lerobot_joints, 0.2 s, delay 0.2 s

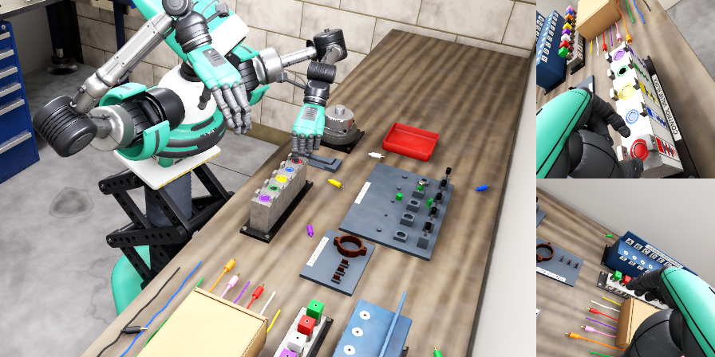R joints 153 58 -80 99 -81 109 -138, 430 -253 1239, 0 0 -100, 100 0 0, 96, tips 15 -12 123, 21 106 124, 4 106 125, -13 107 122, -28 104 102. L joints 131 58 -95 124 113 -60 -1, 417 62 995, -1 0 -100, -37 93 0, 15, tips 15 -26 125, 15 -68 125, 7 -44 70, -10 -41 63, -22 -39 57. Torso joints 154. Base. Camera 1051 -952 1744, -48 67 -57, 78 62 7
{"right_j1.pos": 152.7, "right_j2.pos": 58.5, "right_j3.pos": -79.8, "right_j4.pos": 98.9, "right_j5.pos": -80.5, "right_j6.pos": 108.7, "right_j7.pos": -137.5, "right_grip.pos": 100, "right_thumb_x.pos": 15.0, "right_thumb_y.pos": -12.0, "right_thumb_z.pos": 123.1, "right_index_x.pos": 21.1, "right_index_y.pos": 105.6, "right_index_z.pos": 124.2, "right_middle_x.pos": 4.0, "right_middle_y.pos": 106.3, "right_middle_z.pos": 125.3, "right_ring_x.pos": -12.5, "right_ring_y.pos": 106.7, "right_ring_z.pos": 121.6, "right_little_x.pos": -28.1, "right_little_y.pos": 104.4, "right_little_z.pos": 102.2, "left_j1.pos": 131.2, "left_j2.pos": 57.8, "left_j3.pos": -94.9, "left_j4.pos": 124.3, "left_j5.pos": 112.9, "left_j6.pos": -59.8, "left_j7.pos": -1.0, "left_grip.pos": 16, "left_thumb_x.pos": 14.6, "left_thumb_y.pos": -25.9, "left_thumb_z.pos": 124.8, "left_index_x.pos": 14.9, "left_index_y.pos": -67.8, "left_index_z.pos": 125.3, "left_middle_x.pos": 6.7, "left_middle_y.pos": -44.0, "left_middle_z.pos": 70.4, "left_ring_x.pos": -10.3, "left_ring_y.pos": -40.7, "left_ring_z.pos": 63.2, "left_little_x.pos": -21.7, "left_little_y.pos": -39.5, "left_little_z.pos": 57.2, "t1.pos": 153.6, "forward.pos": 0.0, "left.pos": 0.0, "turn_left.pos": 0.0}

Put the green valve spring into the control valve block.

{"right_j1.pos": 152.9, "right_j2.pos": 58.3, "right_j3.pos": -79.7, "right_j4.pos": 98.6, "right_j5.pos": -80.5, "right_j6.pos": 108.9, "right_j7.pos": -137.6, "right_grip.pos": 100, "right_thumb_x.pos": 14.9, "right_thumb_y.pos": -12.0, "right_thumb_z.pos": 123.1, "right_index_x.pos": 21.1, "right_index_y.pos": 105.6, "right_index_z.pos": 124.2, "right_middle_x.pos": 3.9, "right_middle_y.pos": 106.3, "right_middle_z.pos": 125.3, "right_ring_x.pos": -12.6, "right_ring_y.pos": 106.7, "right_ring_z.pos": 121.6, "right_little_x.pos": -28.2, "right_little_y.pos": 104.3, "right_little_z.pos": 102.2, "left_j1.pos": 136.1, "left_j2.pos": 55.9, "left_j3.pos": -98.9, "left_j4.pos": 118.5, "left_j5.pos": 107.0, "left_j6.pos": -62.8, "left_j7.pos": 6.8, "left_grip.pos": 15, "left_thumb_x.pos": 14.6, "left_thumb_y.pos": -26.2, "left_thumb_z.pos": 124.8, "left_index_x.pos": 14.7, "left_index_y.pos": -67.7, "left_index_z.pos": 125.2, "left_middle_x.pos": 5.7, "left_middle_y.pos": -44.2, "left_middle_z.pos": 73.1, "left_ring_x.pos": -10.3, "left_ring_y.pos": -40.7, "left_ring_z.pos": 66.3, "left_little_x.pos": -21.6, "left_little_y.pos": -39.4, "left_little_z.pos": 58.6, "t1.pos": 152.4, "forward.pos": 0.0, "left.pos": 0.2, "turn_left.pos": 0.0}
